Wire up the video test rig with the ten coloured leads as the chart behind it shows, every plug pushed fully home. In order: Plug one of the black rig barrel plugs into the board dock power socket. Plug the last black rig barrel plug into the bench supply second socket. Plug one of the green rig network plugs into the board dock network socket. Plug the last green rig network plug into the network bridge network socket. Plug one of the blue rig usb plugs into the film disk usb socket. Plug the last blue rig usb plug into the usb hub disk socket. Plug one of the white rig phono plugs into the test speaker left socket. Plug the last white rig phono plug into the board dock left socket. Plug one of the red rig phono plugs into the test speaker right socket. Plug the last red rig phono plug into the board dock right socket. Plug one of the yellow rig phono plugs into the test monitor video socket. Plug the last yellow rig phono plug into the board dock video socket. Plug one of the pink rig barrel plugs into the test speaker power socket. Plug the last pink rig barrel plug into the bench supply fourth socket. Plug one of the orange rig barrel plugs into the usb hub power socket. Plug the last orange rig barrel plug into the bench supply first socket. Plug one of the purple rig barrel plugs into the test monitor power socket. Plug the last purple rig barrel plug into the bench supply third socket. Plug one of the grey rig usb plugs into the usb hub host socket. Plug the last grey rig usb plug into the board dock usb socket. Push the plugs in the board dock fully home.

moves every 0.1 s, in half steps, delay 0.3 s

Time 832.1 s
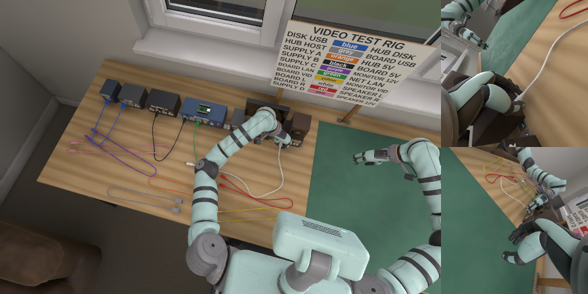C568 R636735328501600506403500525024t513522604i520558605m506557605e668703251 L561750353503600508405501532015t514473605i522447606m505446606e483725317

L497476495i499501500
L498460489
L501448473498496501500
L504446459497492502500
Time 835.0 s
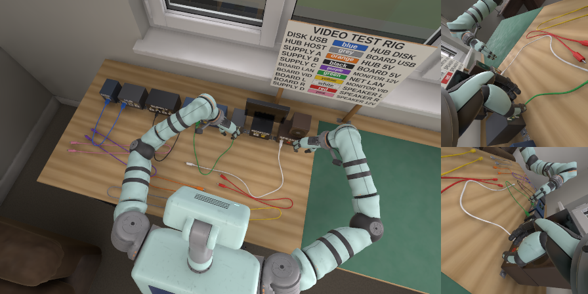C568 R572735343501600506404500526024t513522604i520558605m506557605e603703265 L499735360502600505404500528021t513477605i520444605m505444606e417718336

B499528499
B499519499
hold
hold
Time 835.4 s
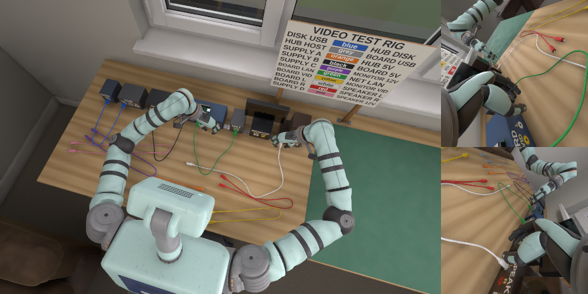C568 R556735347502600506404500527024t513522604i520558605m506557605e586703269 L483736364502600505404501529021t513477605i520444605m505444606e401718340

hold
hold
hold
hold
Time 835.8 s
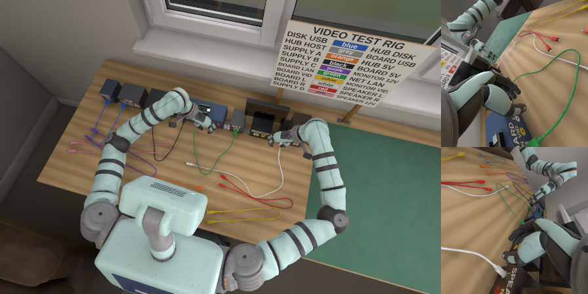C568 R554735347501600506404500527024t513522604i520558605m506557605e584703269 L482736364502600505404500529021t513477605i520444605m505444606e399718341

hold
hold
R494490480 L479496504
R485484459 L453496512
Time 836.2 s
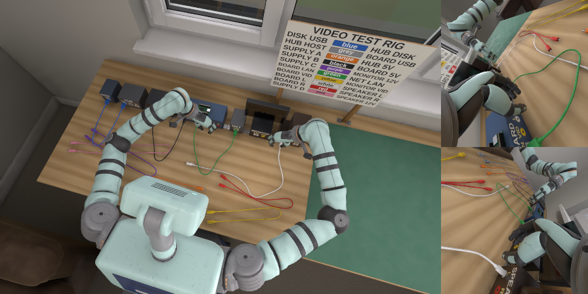C568 R554735347501600506404500527024t513522604i520558605m506557605e585703269 L482735364502600505404500529021t513477605i520444605m505444606e399718341

R478476438 L426496518
R475470421 L408498524
R471464409 L394498528
R470464400 L385498532
